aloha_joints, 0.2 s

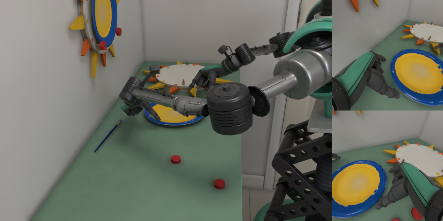R joints 62 39 -73 127 14 -82 117, 482 3 50, 25 51 -83, 91 -42 2, 70, tips 15 -13 123, 15 101 125, 6 43 75, -10 40 66, -22 39 60. L joints 80 62 -78 82 121 -49 -10, 582 229 50, -22 -52 -83, -92 40 -1, 72, tips 16 12 123, 15 -106 124, 6 -44 75, -9 -40 66, -21 -39 60. Torso joints 192. Base. Camera 18 1131 603, 42 -78 -46, -89 -46 -3
[1.389, 1.081, -1.355, 1.435, 2.118, -0.847, -0.176, 0.75, 0.016, 0.012, 0.123, 0.015, -0.106, 0.124, 0.006, -0.044, 0.075, -0.009, -0.040, 0.066, -0.021, -0.039, 0.060, 1.075, 0.674, -1.274, 2.224, 0.249, -1.431, 2.038, 0.73, 0.015, -0.013, 0.123, 0.015, 0.101, 0.125, 0.006, 0.043, 0.075, -0.010, 0.040, 0.066, -0.022, 0.039, 0.060, 0.192, 0.000, 0.000, 0.000]

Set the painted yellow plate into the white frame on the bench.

[1.384, 1.079, -1.357, 1.436, 2.117, -0.840, -0.178, 0.74, 0.016, 0.013, 0.123, 0.015, -0.105, 0.124, 0.006, -0.043, 0.074, -0.010, -0.041, 0.066, -0.021, -0.039, 0.060, 1.071, 0.676, -1.277, 2.219, 0.244, -1.424, 2.039, 0.73, 0.015, -0.013, 0.123, 0.016, 0.106, 0.123, 0.006, 0.043, 0.074, -0.010, 0.040, 0.066, -0.021, 0.039, 0.059, 0.192, 0.000, 0.000, 0.000]
